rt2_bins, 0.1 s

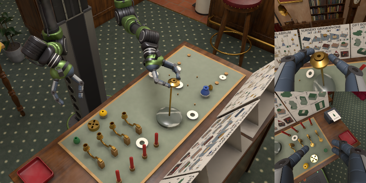R 446 -397 306, 53 -23 -82, -40 -92 0, 60, tips 0 -39 145, 12 38 147, -12 38 147. L 667 -24 279, 94 -2 -34, -8 -98 -17, 41, tips 0 30 145, 12 -23 145, -12 -33 147. Base. Camera 1182 -725 1112, -50 48 -72, 72 70 -4

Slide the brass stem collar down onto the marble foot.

0 128 128 128 128 128 128 134 128 128 128 128 128 128 128 128 128 128 128 125 128 128 128 202 128 128 128 128 128 128 128 128 128 128 128 128
